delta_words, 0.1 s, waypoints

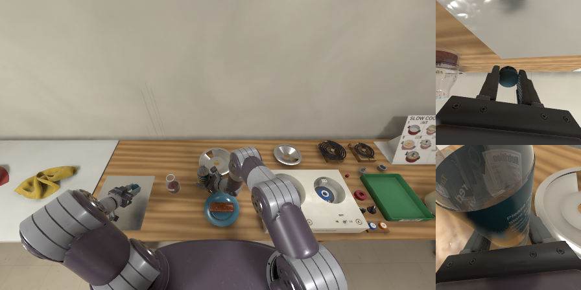R -81 849 488, -70 54 47, 56 0 83, 61. L -424 820 424, 22 61 77, -93 -12 36, 33. Base. Head 0 49. Camera 893, 0 75 66, 100 0 0

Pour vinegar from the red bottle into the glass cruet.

R right 0 tipaway 0 close 6 L right 0 close 6 B500500500 E497500
